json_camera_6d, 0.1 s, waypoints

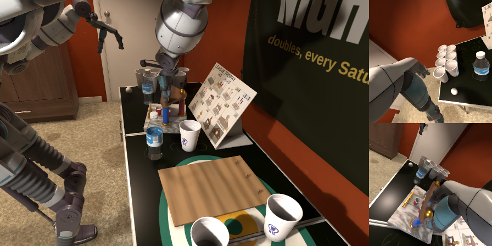R -85 -127 1048, -3 85 53, -1 -53 85, 34, tips 21 31 153, 34 85 154, 9 85 155. L -431 -436 1332, -3 84 54, -69 37 -62, 119, tips 21 14 152, 30 -130 154, 6 -130 154. Base. Camera 624, 5 -85 -52
{"right": {"position": [-0.085, -0.127, 1.048], "rotation": [-0.999, -0.019, -0.029, -0.014, -0.533, 0.846], "gripper": 0.034, "thumb": [0.021, 0.031, 0.153], "index": [0.034, 0.085, 0.154], "middle": [0.009, 0.085, 0.155]}, "left": {"position": [-0.431, -0.436, 1.332], "rotation": [0.721, 0.394, -0.571, -0.692, 0.372, -0.618], "gripper": 0.119, "thumb": [0.021, 0.014, 0.152], "index": [0.030, -0.130, 0.154], "middle": [0.006, -0.130, 0.154]}, "base": [0.000, 0.000, 0.000]}

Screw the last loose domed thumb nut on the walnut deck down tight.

{"right": {"position": [-0.087, -0.123, 1.050], "rotation": [-0.999, -0.032, -0.040, -0.017, -0.529, 0.848], "gripper": 0.034, "thumb": [0.021, 0.030, 0.153], "index": [0.033, 0.085, 0.154], "middle": [0.009, 0.085, 0.155]}, "left": {"position": [-0.433, -0.434, 1.332], "rotation": [0.717, 0.393, -0.575, -0.696, 0.366, -0.618], "gripper": 0.119, "thumb": [0.021, 0.014, 0.152], "index": [0.030, -0.130, 0.154], "middle": [0.006, -0.130, 0.154]}, "base": [0.000, 0.000, 0.000]}
